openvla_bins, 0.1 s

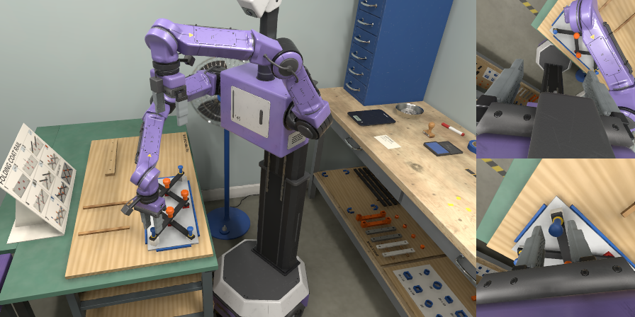R -287 229 1280, -1 84 54, -90 -24 36, 36. L -186 -123 1053, -2 84 54, -69 -40 60, 94. Base. Camera 1001, 2 -84 -54

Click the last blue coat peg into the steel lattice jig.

128 130 130 128 128 128 98 128 128 128 128 128 128 255 128 128 128
